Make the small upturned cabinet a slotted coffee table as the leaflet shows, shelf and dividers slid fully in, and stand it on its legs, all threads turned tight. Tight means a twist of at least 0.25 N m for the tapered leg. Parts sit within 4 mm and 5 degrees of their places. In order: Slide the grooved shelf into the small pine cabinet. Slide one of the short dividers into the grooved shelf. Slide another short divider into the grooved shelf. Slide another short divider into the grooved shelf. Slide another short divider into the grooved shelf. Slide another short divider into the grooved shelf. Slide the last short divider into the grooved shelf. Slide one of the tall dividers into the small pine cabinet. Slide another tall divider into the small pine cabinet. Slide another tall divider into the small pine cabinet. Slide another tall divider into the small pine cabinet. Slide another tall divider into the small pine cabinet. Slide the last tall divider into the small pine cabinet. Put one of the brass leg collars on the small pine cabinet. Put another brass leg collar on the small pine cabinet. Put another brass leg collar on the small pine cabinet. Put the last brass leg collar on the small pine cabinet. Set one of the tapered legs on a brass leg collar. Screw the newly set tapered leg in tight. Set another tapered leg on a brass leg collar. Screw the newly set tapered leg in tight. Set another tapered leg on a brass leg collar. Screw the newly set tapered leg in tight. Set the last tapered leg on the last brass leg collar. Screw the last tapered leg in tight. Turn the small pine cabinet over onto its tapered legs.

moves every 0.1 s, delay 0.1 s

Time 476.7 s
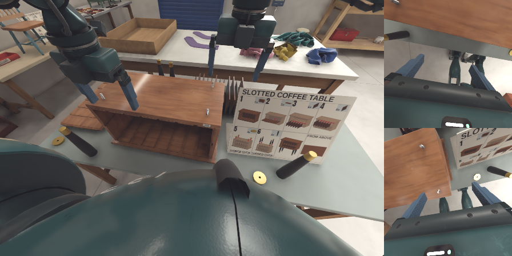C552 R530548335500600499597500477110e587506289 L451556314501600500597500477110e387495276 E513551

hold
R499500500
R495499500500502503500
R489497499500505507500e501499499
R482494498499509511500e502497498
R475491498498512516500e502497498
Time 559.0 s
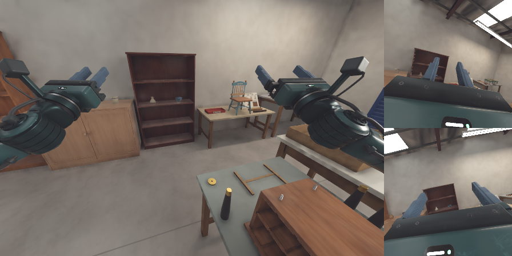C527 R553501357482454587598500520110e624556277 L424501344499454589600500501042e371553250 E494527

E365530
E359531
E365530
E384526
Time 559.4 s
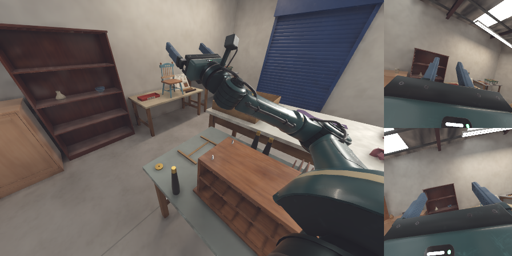C534 R475498365438454563572500570110e577553336 L373498284452454574584500554042e379550176 E462534

E414519
E449511
hold
hold
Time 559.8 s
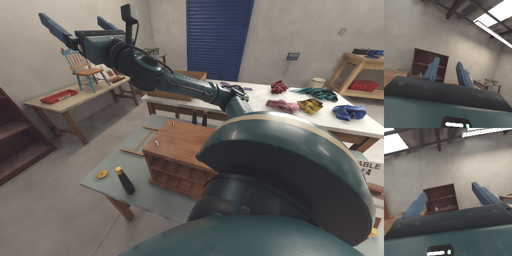C539 R427496348420454537542500591110e533551356 L361496236428454552559500581042e404548137 E441539

hold
hold
hold
hold
R506508507497501498460
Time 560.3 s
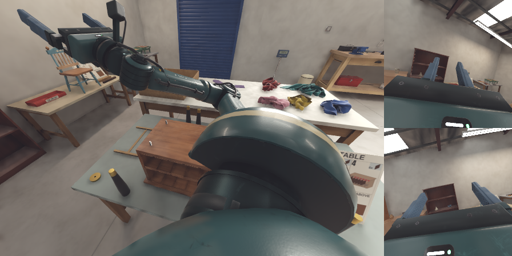C539 R425496346419454536541500591110e531551356 L361496233428454551558500582042e406548135 E440539

R512517516493503497460
R518526524489505495460
R522532529486506494460
R525536532485507493460
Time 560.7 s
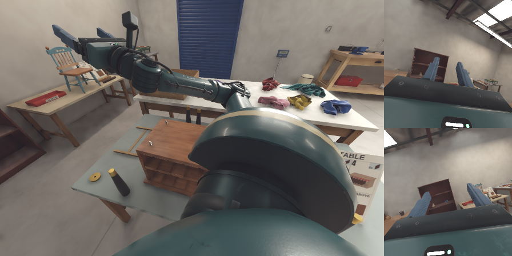C539 R432506356419466547547510588080e543549355 L361496233428454551558500582042e406548135 E440539

R526537532485507492460
R525537532484507492460
R525537532484507493460
R526538532485507493462
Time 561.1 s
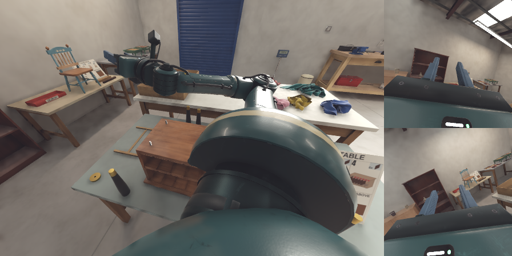C539 R443522370422487561557524578044e559540350 L361496233428454551558500582042e406548135 E440539

R527538532485507492500
R526537531484507492500
R526537531484507492500e518484487
R527538530484507492500e515487488
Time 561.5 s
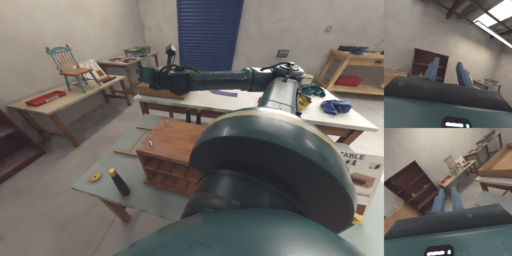C539 R455539383428511569568534565015e569531343 L361496233428454551558500582042e406548135 E440539

R529538529485507493500e512488489
R529538527485507493500
R530538525484507492500
R532538522484506492500
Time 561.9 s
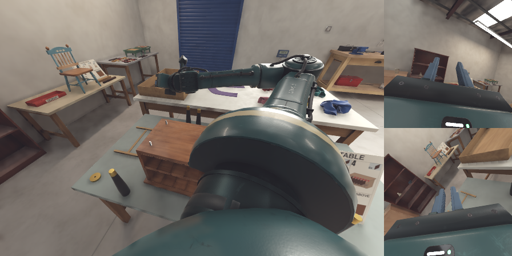C539 R467555395438535570578539549015e573526339 L361496233428454551558500582042e406548135 E440539

R533537520484506492500
R534537518485507492500
R534537516485507492500
R536537514484507493500
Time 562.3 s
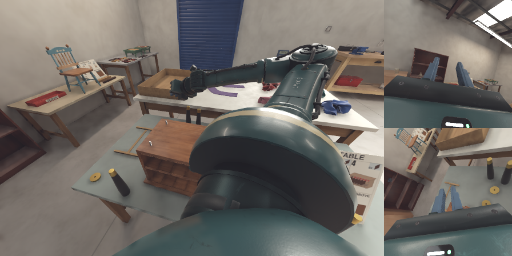C539 R482571404450557565586539532015e574519336 L361496233428454551558500582042e406548135 E440539

R538537512484507493500
R539537509484507492500
R539537507484506492500
R540536507484506492500
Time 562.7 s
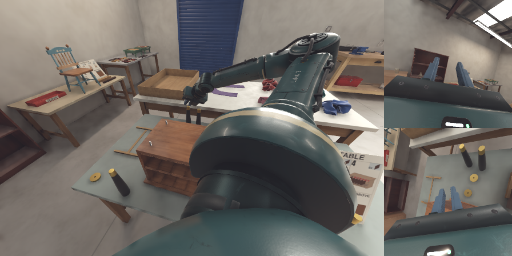C539 R499587408464576554593535514015e572515336 L361496233428454551558500582042e406548135 E440539

R541535506484507493500
R540535505484507493500
R540535504484507492500
R540535504484506492500
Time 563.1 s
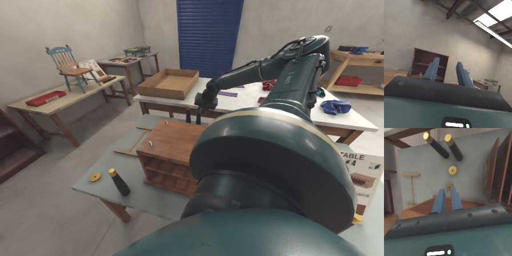C539 R517602411478590537597525496015e571519339 L361496233428454551558500582042e406548135 E440539

R539535505485506493500
R540534505485507493500
R540533505485507492500
R538532505485506492500
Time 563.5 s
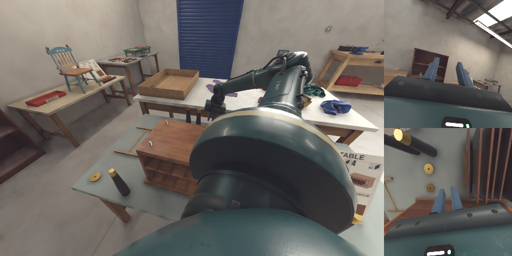C539 R534617414491598517598512482015e567529344 L361496233428454551558500582042e406548135 E440539

R535530505486506493500
R527522503490505495500
R518514502494503496500
R510507501497501497500
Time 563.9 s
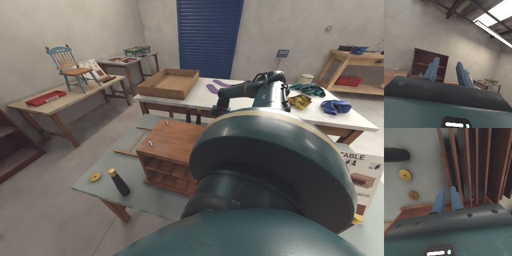C539 R546627415499600501597501475015e562540348 L361496233428454551558500582042e406548135 E440539

hold
R501500501
hold
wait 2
R498503506501500500500
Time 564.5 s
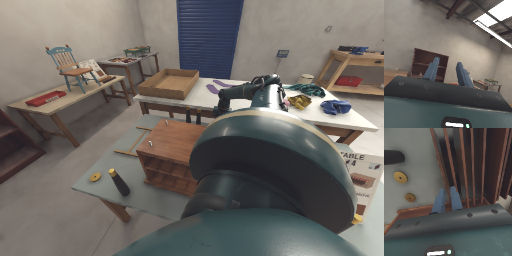C539 R547628415500600500597500475015e561542349 L361496233428454551558500582042e406548135 E440539

R497507510
R497515507501500500500
R499521503
R500524501
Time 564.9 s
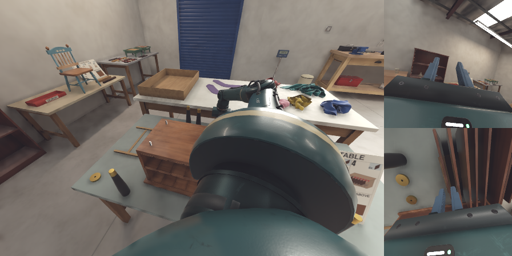C539 R546633418500600501597500475015e558548350 L361496233428454551558500582042e406548135 E440539

R500524500
R500520500
R500515500
R499512500
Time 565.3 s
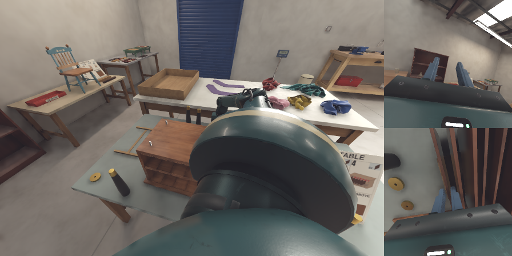C539 R546642418500600501597500474015e554555351 L361496233428454551558500582042e406548135 E440539

R499510500
R500506501
R500502500
hold
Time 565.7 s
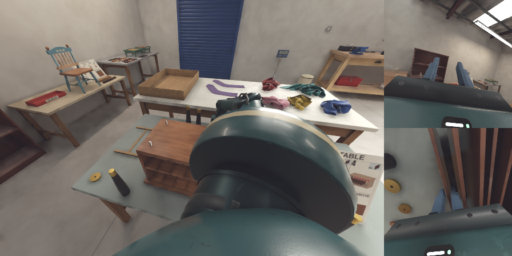C539 R546646418500600502597500475015e553557351 L361496233428454551558500582042e406548135 E440539

hold
hold
R500500500500500500485
hold
hold
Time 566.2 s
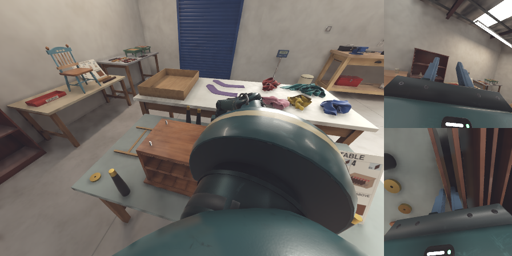C539 R546646418500600502597500475006e553557351 L361496233428454551558500582042e406548135 E440539

hold
hold
hold
R500490500
R500479500
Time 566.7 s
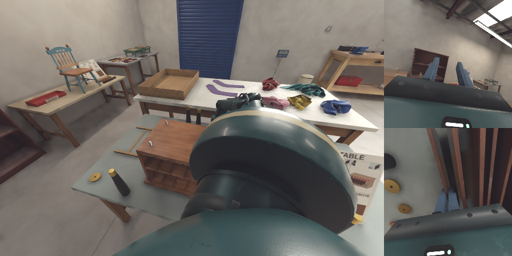C539 R546645418500600501597500475005e554556350 L361496233428454551558500582042e406548135 E440539

R500471500
R500468500
R501459500
R501452500
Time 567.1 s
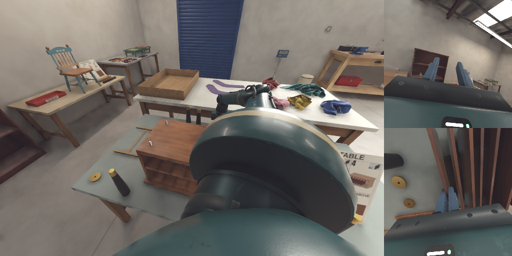C539 R546632418500600502597500475005e559545349 L361496233428454551558500582042e406548135 E440539

R500450500
R500454500
R501464501
R500477501
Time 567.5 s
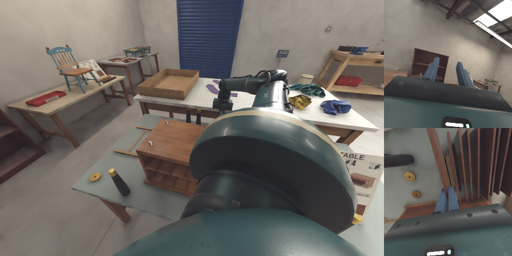C539 R546612418500600502597501475005e564535347 L361496233428454551558500582042e406548135 E440539

R500488500
hold
R500499500
hold
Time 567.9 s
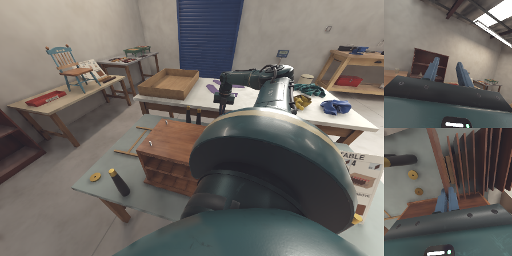C539 R546607418500600502597501475005e564534347 L361496233428454551558500582042e406548135 E440539

hold
R500492500
R500483500
R500472500
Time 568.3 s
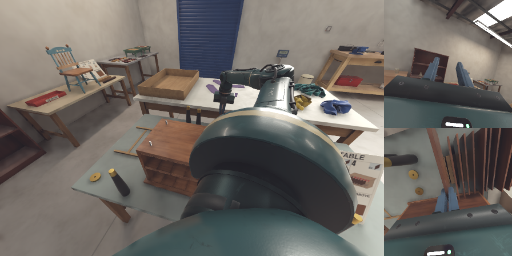C539 R546603418500600502597501475005e565533346 L361496233428454551558500582042e406548135 E440539

R500466500
R500465500
R500468500
R500476500
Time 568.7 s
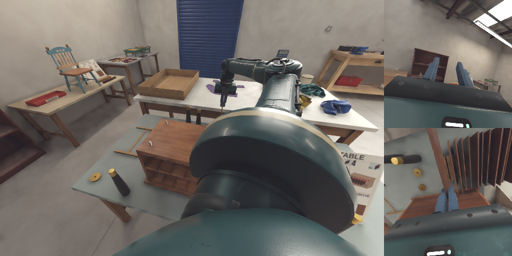C539 R546589418500600502597501475005e566530345 L361496233428454551558500582042e406548135 E440539

R500483500
R500492500
hold
hold
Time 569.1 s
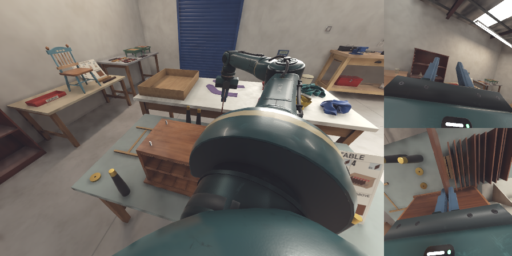C539 R546585418500600502597501475005e566529345 L361496233428454551558500582042e406548135 E440539

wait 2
Re501506500
hold
R499499501e500511502
Re500512502
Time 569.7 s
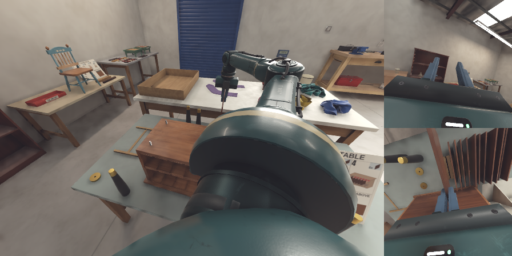C539 R547584418500600502597500474005e567532345 L361496233428454551558500582042e406548135 E440539

hold
Re501507500
R500499500
Re500507501
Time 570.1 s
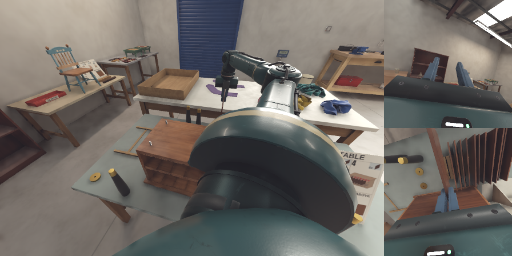C539 R546584418500600502597501474005e567535345 L361496233428454551558500582042e406548135 E440539

hold
Re501506500
R500499500e500507500 Le501500500
Re500507502
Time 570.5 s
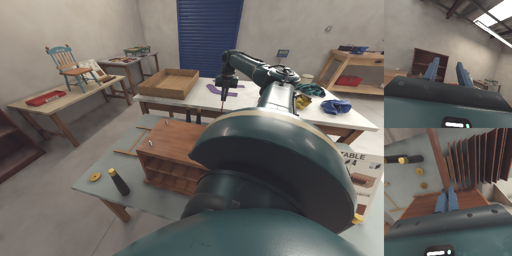C539 R547584418500600501597501474005e566537346 L361496233428454551558500582042e406548135 E440539

hold
R500500500500500499500e500505500 Le501500500
R500499500e501506500
Re500505501
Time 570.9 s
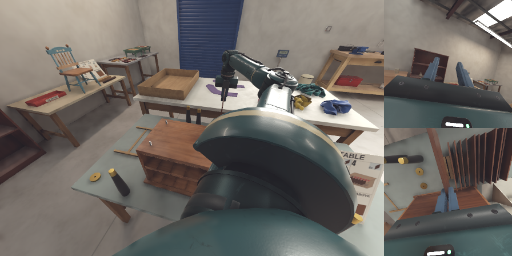C539 R546584418500600501597500474005e566539346 L361496233428454551558500582042e406548135 E440539

hold
Re500505500
R500499500
Re501502499
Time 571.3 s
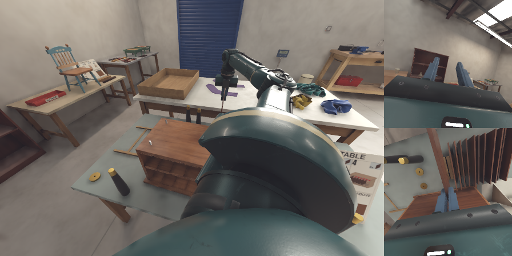C539 R546584418500600501597500474005e566540346 L361495233428454551558500582042e406548135 E440539

Re501503499
R500499500
R501499500501500500500
Re500502499
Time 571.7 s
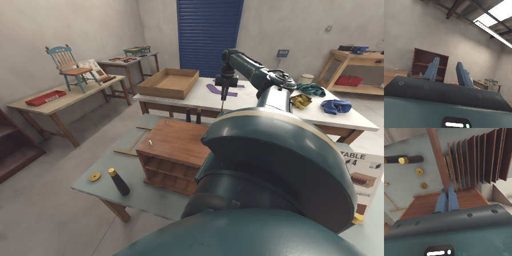C539 R546583418500600501597500474005e566540346 L361495233428454551558500582042e406548135 E440539

Re499503501
Re498504502
R500499500
Re498503501
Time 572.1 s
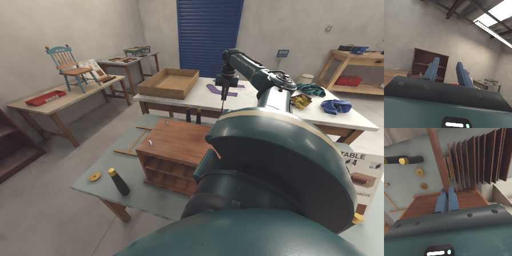C539 R547583418500600502597500474005e566541346 L361495233428454551558500582042e406548135 E440539

R501499500
hold
Re498502501
Re497505501
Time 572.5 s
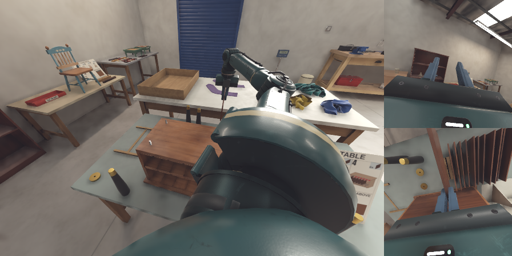C539 R547583418500600502597500474005e566542346 L361495233428454551558500582042e406548135 E440539

Re497507502
hold
Re498504501
hold
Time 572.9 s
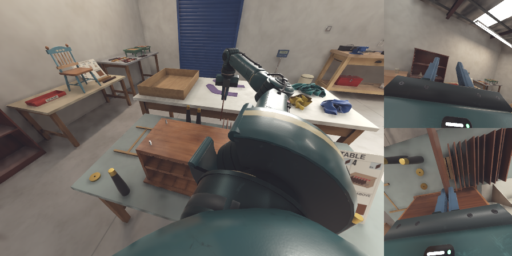C539 R547583418500600502597500474005e565543346 L361495233428454551558500582042e406548135 E440539

hold
R489494500501497501500
R476487500502494502500
R463480498503492503500
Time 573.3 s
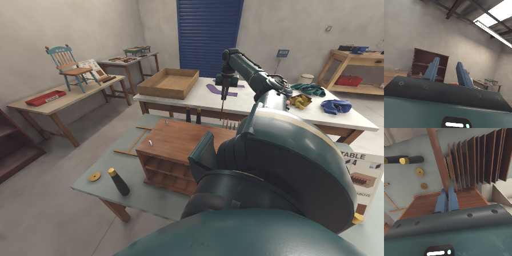C539 R543582418499600503597502477005e564543347 L361495233428454551558500582042e406548135 E440539

R456477497504490504500
R452475495504488505500
R450475492503487505500
R450476488503487504500
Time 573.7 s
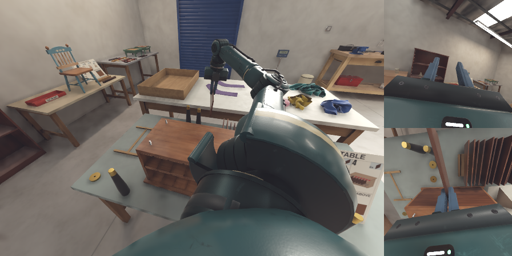C539 R524572417492599508599508493005e560539349 L361495233428454551558500582042e406548135 E440539

R451478485503487504500
R451479481502487504500
R452481478501487504500
R453482475501486504500
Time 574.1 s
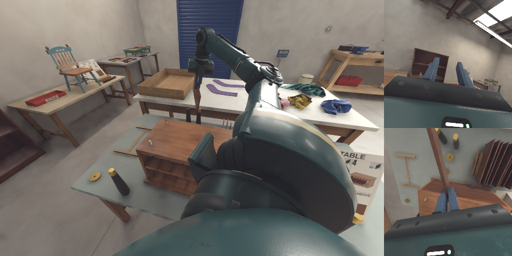C539 R502562409485598509598514513005e555534351 L361495233428454551558500582042e406548135 E440539

R454483472501485504500
R456484469501486503500e488488503
R457486466500485503500e487486503
R460487463499485503500e488488502
